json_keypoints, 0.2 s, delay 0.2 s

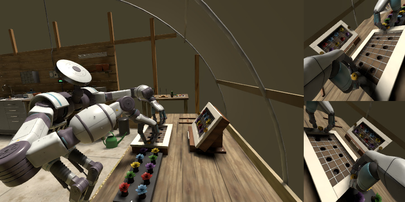R 749 -197 84, 0 0 -100, 88 48 0, 17, tips 22 39 153, 34 76 154, 10 77 154. L 752 126 80, 1 0 -100, -87 49 -1, 31, tips 21 -32 153, 34 -83 154, 9 -84 154. Base. Camera 951 -925 445, -22 96 -18, 98 21 -6
{"right": {"points": [749.7, -196.2, 203.8, 733.2, -205.5, 83.9, 765.6, -188.0, 83.7], "thumb": [21.5, 39.5, 152.7], "index": [33.9, 76.1, 153.7], "middle": [9.5, 77.3, 153.7]}, "left": {"points": [750.7, 126.2, 200.5, 729.3, 138.8, 80.3, 773.8, 113.8, 80.6], "thumb": [21.5, -32.2, 152.9], "index": [33.5, -83.3, 154.4], "middle": [9.2, -84.1, 154.1]}, "base": [0.0, 0.0, 0.000]}

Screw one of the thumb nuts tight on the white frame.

{"right": {"points": [749.6, -196.2, 203.8, 727.0, -208.8, 84.0, 771.5, -184.7, 83.7], "thumb": [21.3, 31.4, 153.0], "index": [33.4, 84.4, 153.9], "middle": [9.6, 84.3, 154.0]}, "left": {"points": [750.6, 126.2, 200.3, 729.1, 138.9, 80.2, 774.0, 113.6, 80.5], "thumb": [21.6, -32.1, 153.9], "index": [33.5, -83.2, 154.4], "middle": [9.3, -84.0, 154.2]}}
